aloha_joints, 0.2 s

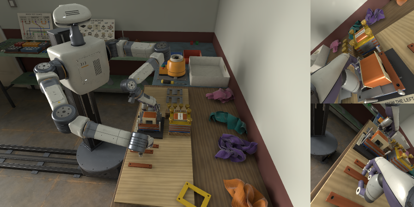R joints 79 19 -86 45 120 -87 -99, 619 -116 38, 0 0 -100, -52 86 0, 6, tips 17 32 107, 19 61 108, 7 45 63, -10 43 56, -22 42 51. L joints 94 23 -106 114 60 -102 134, 498 88 83, 3 1 -100, -74 -67 -3, 22, tips 13 -31 123, 23 -65 124, 6 -70 125, -10 -42 58, -22 -41 52. Torso joints 617. Base. Camera 1062 -536 807, -51 61 -61, 77 63 -2
[1.645, 0.393, -1.843, 1.989, 1.044, -1.784, 2.340, 0.23, 0.013, -0.031, 0.123, 0.023, -0.065, 0.124, 0.006, -0.070, 0.125, -0.010, -0.042, 0.058, -0.022, -0.041, 0.052, 1.378, 0.338, -1.504, 0.787, 2.088, -1.523, -1.721, 0.07, 0.017, 0.032, 0.107, 0.019, 0.061, 0.108, 0.007, 0.045, 0.063, -0.010, 0.043, 0.056, -0.022, 0.042, 0.051, 0.617, 0.000, 0.000, 0.000]

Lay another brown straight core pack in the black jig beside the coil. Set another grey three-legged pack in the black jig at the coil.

[1.646, 0.391, -1.843, 1.988, 1.047, -1.786, 2.338, 0.44, 0.015, -0.017, 0.124, 0.024, -0.076, 0.125, 0.006, -0.077, 0.125, -0.010, -0.040, 0.066, -0.021, -0.040, 0.059, 1.378, 0.339, -1.504, 0.787, 2.088, -1.523, -1.721, 0.00, 0.019, 0.050, 0.096, 0.022, 0.042, 0.096, 0.007, 0.044, 0.063, -0.010, 0.043, 0.056, -0.021, 0.041, 0.051, 0.617, 0.000, 0.000, 0.000]
